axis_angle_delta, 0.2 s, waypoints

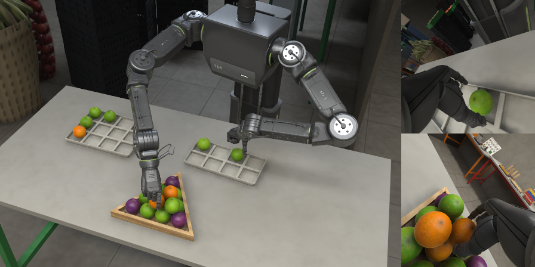R 638 31 90, 0 0 -100, 72 70 0, 36, tips 13 6 105, 12 72 105, 5 38 53, -9 36 47, -18 35 43. L 235 111 73, 0 -1 -100, 51 86 0, 47, tips 13 1 105, 12 -80 105, 5 -37 62, -8 -33 55, -18 -33 50. Base. Camera 1379 689 1191, -64 -42 -64, -56 83 1

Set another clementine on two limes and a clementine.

right position: -0.1 -0.3 1.7; rotation: 0.06 -0.58 0.81 0.5; gripper: 4.8; thumb: 0.0 -0.8 0.0; index: 0.0 0.9 0.0; middle: 0.0 -0.1 0.5; ring: 0.0 -0.1 0.3; little: 0.0 -0.1 0.3
left position: 0.1 0.1 0.1; gripper: 4.7; thumb: -0.1 0.1 0.0; index: 0.0 0.0 0.0; middle: 0.0 0.0 0.0; ring: 0.0 0.0 0.0; little: 0.0 0.0 0.0
base: 0.0 0.1 0.0
